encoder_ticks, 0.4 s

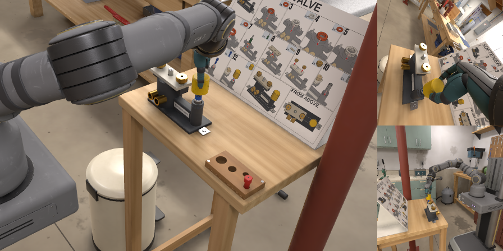R joints 70 59 81 100 -42 43 -30, 526 -18 136, 0 0 -100, 71 70 0, 20, tips 11 16 104, 12 60 105, 5 38 52. Torso joints 523. Base. Camera -52 -610 644, 54 57 -62, 77 -64 7
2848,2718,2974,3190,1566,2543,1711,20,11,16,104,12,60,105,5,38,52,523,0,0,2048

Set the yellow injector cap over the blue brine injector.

2843,2721,2963,3196,1560,2530,1713,6,13,30,102,14,46,101,5,38,52,523,0,0,2048
